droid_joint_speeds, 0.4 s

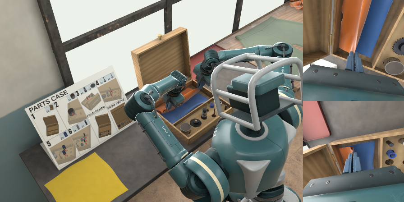R joints 107 59 -105 112 -94 78 -37, 476 -267 879, 26 -1 -97, -97 1 -26, 3. L joints 116 1 -115 87 -77 66 -11, 480 -54 881, 26 -1 -96, -96 3 -26, 3. Torso joints 272. Base. Camera -273 644 1907, 56 -45 -69, -66 -75 -5

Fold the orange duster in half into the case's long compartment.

[-0.06, 0.04, -0.03, 0.06, 0.02, 0.00, 0.02, 0.96, -0.06, 0.00, -0.01, 0.07, 0.02, -0.01, 0.06, 1.00, 0.000, 0.000, 0.000, 0.000]
